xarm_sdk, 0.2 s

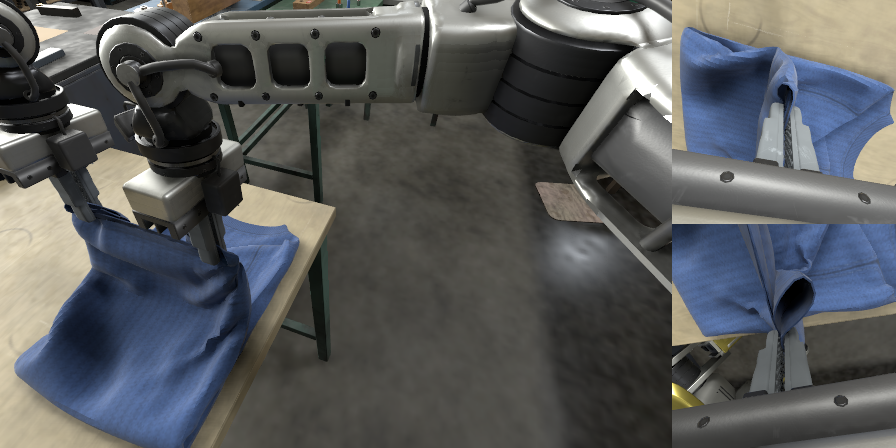R 344 147 951, -14 5 -99, 93 -35 -15, 4. L 413 331 950, -14 5 -99, 93 -35 -15, 4. Base. Head 0 49. Camera 118 0 1256, 66 0 -75, 0 -100 0
right.set_servo_cartesian([344.4, 146.9, 951.1, -171.4, -0.1, 69.5])
right.set_gripper_position(31)
left.set_servo_cartesian([413.0, 330.7, 950.3, -171.3, 0.1, 69.4])
left.set_gripper_position(31)
base.move(0.0, 0.0, 0.0)
head.move(0.0, 48.7)

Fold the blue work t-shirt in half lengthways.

right.set_servo_cartesian([365.8, 138.8, 928.0, -169.4, 0.1, 69.5])
right.set_gripper_position(0)
left.set_servo_cartesian([434.5, 323.5, 928.2, -169.1, -0.1, 69.4])
left.set_gripper_position(0)
base.move(0.1, 0.0, 0.0)
